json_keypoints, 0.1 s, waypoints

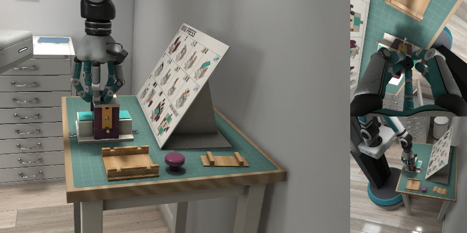R 398 7 124, 0 0 -100, -98 18 0, 30, tips 0 -23 146, 22 -7 146, 13 19 146, -14 19 147, -22 -7 146. Base. Camera 593 -854 411, -1 94 -35, 100 3 7
{"arm": {"points": [397.9, 7.7, 243.8, 422.4, 2.8, 123.8, 373.1, 11.9, 123.8], "thumb": [0.0, -23.1, 146.1], "index": [22.1, -7.4, 146.3], "middle": [13.4, 18.6, 146.3], "ring": [-13.7, 18.7, 146.8], "little": [-22.4, -7.2, 146.3]}, "base": [0.0, 0.0, 0.000]}

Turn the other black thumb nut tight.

{"arm": {"points": [397.7, 7.6, 243.9, 420.3, 3.0, 123.9, 374.9, 11.7, 123.9], "thumb": [0.0, -20.1, 146.1], "index": [19.1, -6.5, 146.3], "middle": [11.4, 15.6, 146.3], "ring": [-10.7, 15.7, 145.8], "little": [-19.4, -6.2, 146.3]}, "base": [0.0, 0.4, 0.000]}
